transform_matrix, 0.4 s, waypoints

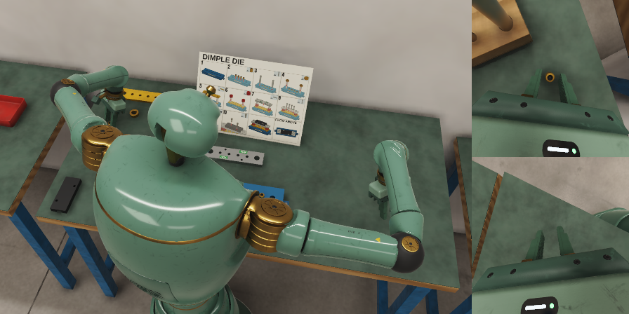R 373 -492 194, -20 -28 -94, -82 57 0, 27. L 378 577 28, -32 13 -94, 38 92 0, 34. Base. Camera -445 -415 1352, 54 28 -79, 47 -88 0
right matrix: -0.532 -0.824 -0.197 0.373 -0.774 0.567 -0.282 -0.492 0.344 0.002 -0.939 0.194; gripper: 0.027
left matrix: -0.866 0.382 -0.322 0.378 0.359 0.924 0.132 0.577 0.348 -0.001 -0.938 0.028; gripper: 0.034
base: 0.000 0.000 0.000

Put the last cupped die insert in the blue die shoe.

right matrix: -0.532 -0.824 -0.197 0.374 -0.774 0.567 -0.283 -0.492 0.344 0.002 -0.939 0.194
left matrix: -0.868 0.382 -0.318 0.378 0.357 0.924 0.135 0.577 0.346 0.003 -0.938 0.028; gripper: 0.000
base: 0.000 0.000 -0.001
